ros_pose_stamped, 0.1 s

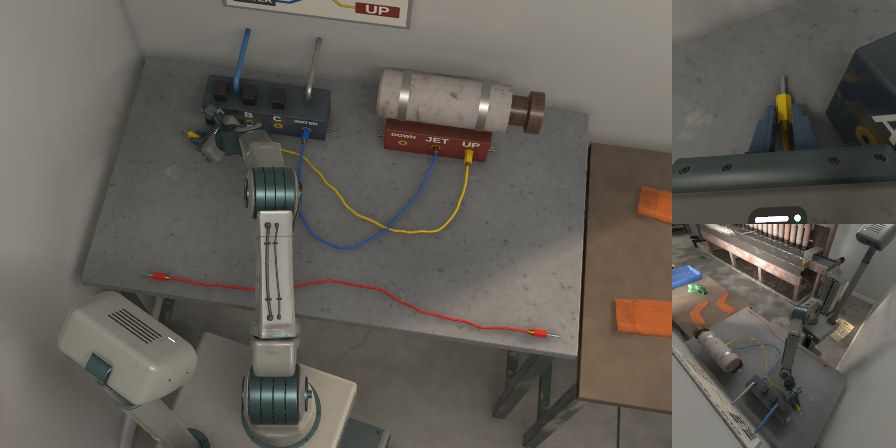R 634 441 877, 16 76 -63, 98 -20 0, 16. Base. Camera -250 -249 2743, 38 14 -91, 33 -94 -1
pose: {position: {x: 0.6339, y: 0.4413, z: 0.8767}, orientation: {x: -0.699, y: -0.571, z: -0.334, w: 0.272}}
gripper: {position: 0.0161}
base: {forward: 0.0000, left: 0.0000, turn_left: 0.000}

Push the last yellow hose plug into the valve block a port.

pose: {position: {x: 0.6325, y: 0.4405, z: 0.8890}, orientation: {x: -0.707, y: -0.566, z: -0.331, w: 0.265}}
gripper: {position: 0.0007}
base: {forward: -0.0001, left: 0.0000, turn_left: 0.000}
